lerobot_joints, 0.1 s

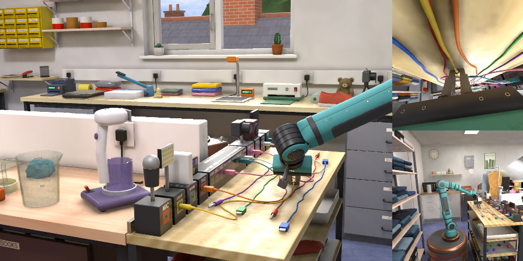R joints -38 -14 129 -46 79 115, 468 118 16, 34 -62 -70, 88 48 0, 11. Base. Camera -344 1385 471, 68 -70 -19, -72 -69 -3
{"j1.pos": -37.8, "j2.pos": -13.7, "j3.pos": 129.1, "j4.pos": -45.6, "j5.pos": 78.6, "j6.pos": 114.6, "grip.pos": 10, "forward.pos": 0.0, "left.pos": 0.0, "turn_left.pos": 0.0}

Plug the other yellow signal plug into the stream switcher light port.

{"j1.pos": -40.8, "j2.pos": -13.6, "j3.pos": 128.4, "j4.pos": -44.7, "j5.pos": 80.7, "j6.pos": 115.7, "grip.pos": 0, "forward.pos": 0.0, "left.pos": 0.0, "turn_left.pos": 0.0}
